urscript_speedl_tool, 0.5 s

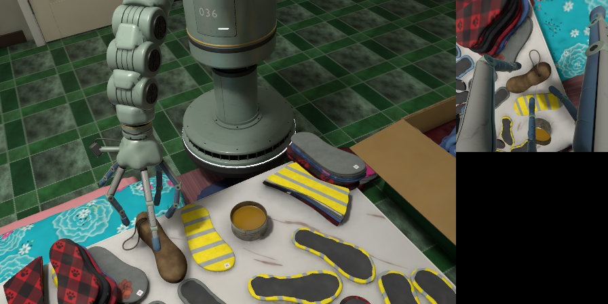R -232 715 575, -7 96 -26, 79 21 57, 81, tips 0 -47 191, 138 -45 165, 28 38 192, -27 38 192, -138 -45 165. Camera 807, -5 68 73, 100 7 0

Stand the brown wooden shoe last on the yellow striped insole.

speedl(in_tool([0.017, 0.022, 0.101, 0.00, 0.00, 0.01]), a=5)
rq_move(140)
set_thumb([0.000, 0.000, 0.000])
set_index([0.000, 0.000, 0.000])
set_middle([0.000, 0.000, 0.000])
set_ring([0.000, 0.000, 0.000])
set_little([0.000, 0.000, 0.000])
